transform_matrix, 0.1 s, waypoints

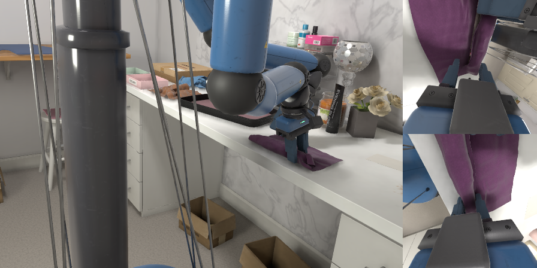R 405 -76 770, 26 0 -97, 97 1 26, 28. L 446 39 801, -54 -1 -84, -84 0 54, 48. Base. Camera -302 -709 1126, 50 80 -32, 86 -51 6
right matrix: -0.008 0.965 0.261 0.405 1.000 0.009 -0.001 -0.076 -0.003 0.261 -0.965 0.770; gripper: 0.028
left matrix: 0.006 -0.842 -0.539 0.446 -1.000 -0.002 -0.008 0.039 0.006 0.539 -0.842 0.801; gripper: 0.048
base: 0.000 0.000 0.000

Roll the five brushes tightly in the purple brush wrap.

right matrix: -0.012 0.963 0.269 0.405 1.000 0.010 0.010 -0.076 0.008 0.270 -0.963 0.770; gripper: 0.026
left matrix: 0.005 -0.919 -0.394 0.438 -1.000 -0.002 -0.007 0.039 0.006 0.394 -0.919 0.804
base: 0.000 -0.001 0.000
